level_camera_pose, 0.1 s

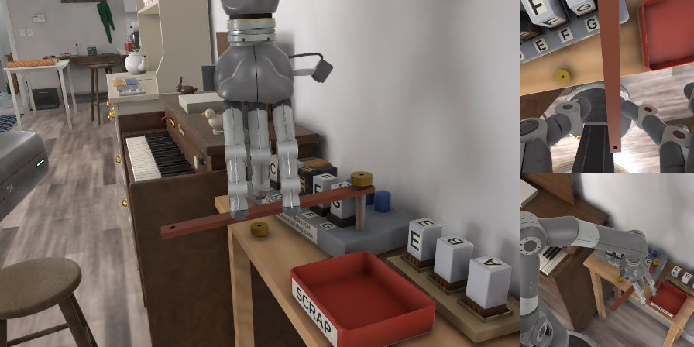R -11 194 569, 0 100 0, 9 0 -100, 37, tips 0 -33 176, 30 101 173, 0 27 178, -30 101 173. Camera 1130, -1 32 95, 100 4 0
R497548392500600500509500400037t500500500i500500500m500500500r500500500

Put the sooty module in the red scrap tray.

R502546401500600500481500402061t500490500i500516490m500513500r500518489
